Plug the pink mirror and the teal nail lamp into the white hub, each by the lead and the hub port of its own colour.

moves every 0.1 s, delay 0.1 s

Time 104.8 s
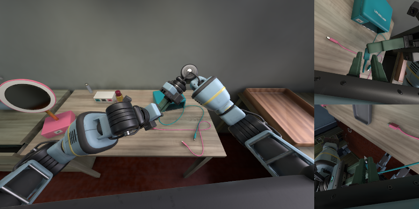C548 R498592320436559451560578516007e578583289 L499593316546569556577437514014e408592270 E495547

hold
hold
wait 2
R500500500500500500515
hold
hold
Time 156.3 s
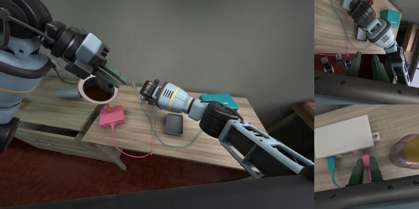C548 R494626372510586550598500482016e548573295 L470548314560578515580442482026e389559276 E495547

R500503503
R501505502 L500500500
R501507502
R501508502
R501508502
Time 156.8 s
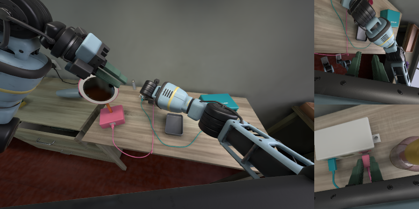C547 R494626373510585551598500481016e547573296 L470547314560578515580442482026e389559277 E495547

hold
hold
R502504503
R503501505499500500500
R504500507500500500500
R504500509
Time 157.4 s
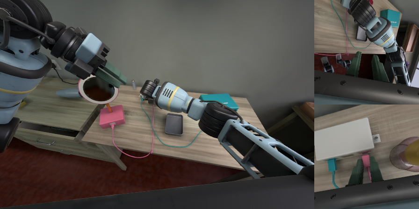C547 R494625373510586551598500482016e547572296 L470547314560578515580442482026e389559276 E495547

R505500512502500500500
R505500514
R505500513503501499500
hold
R505500512
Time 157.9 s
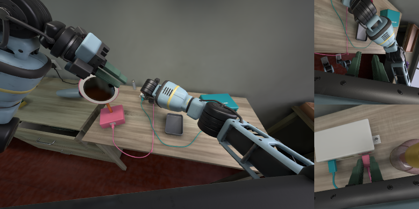C547 R494625374510586550598500481016e546572296 L470547314560578515580442482026e389559277 E495547

hold
hold
hold
R506499512
R508499514504500499500
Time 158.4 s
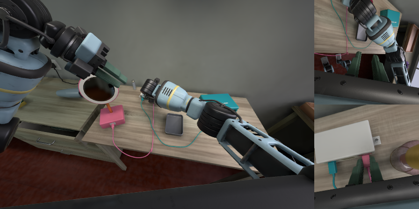C547 R494625374510586550598500482016e546572296 L470547314560578515580442482026e389559277 E495547

hold
hold
hold
R504499507502501500500
R501500501500500500500
R499500499500500500500
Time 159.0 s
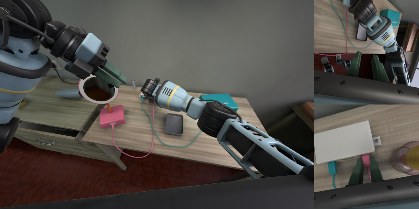C548 R494625374509586550598500482016e547572296 L470547314560578515580442482026e389559276 E495547

R499501497499500500500
hold
R499501497
hold
hold
R500500500500500500500
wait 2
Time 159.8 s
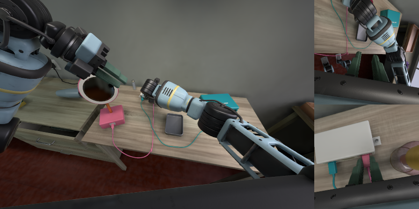C548 R494625374509586550598500482016e547572295 L470548314560578515580442482026e389559276 E495547

hold
R500500499500500500512
hold
hold
hold
R499497499
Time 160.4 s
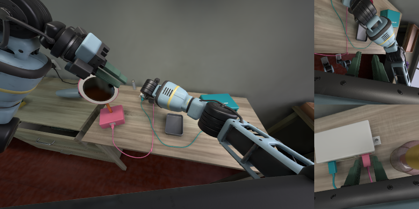C548 R494625374509586550598500482028e547572295 L470547314560578515580442482026e389559276 E495547

R497491494499500501500
R497482486
R500473474500500502500
R506467464500500503500
R515467458500499503500
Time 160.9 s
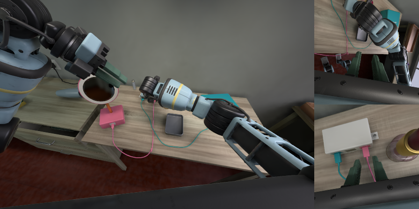C548 R495612361506586550598503482028e557571297 L470547314561578515579442482026e389559276 E495547

R523468457501498502500
R529470459501498501500
R531473464e541491497
R526481475500499500500e533485499
R518489487500499499500e522487500
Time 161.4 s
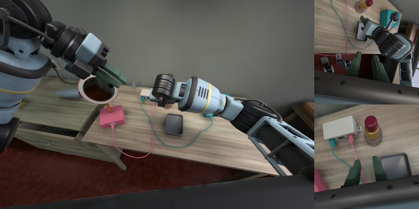C547 R508599343503585552599505486028e579568296 L469548314560578515579442482026e389559276 E495547

R509496494499499499500
hold
hold
hold
hold
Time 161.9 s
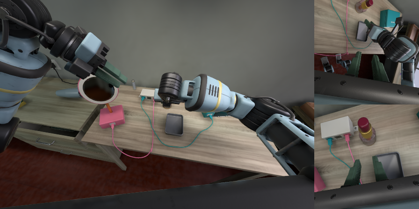C548 R510598342503586552599505486028e581566296 L470547314560578515580442482026e389558276 E495547

hold
hold
hold
hold
hold
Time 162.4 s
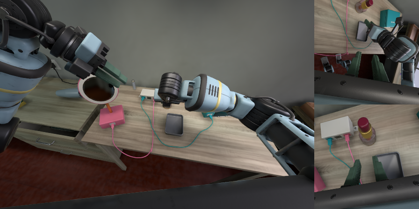C548 R510598342503586552599505486028e581566296 L470547314560578515580442482026e389558276 E495547

done
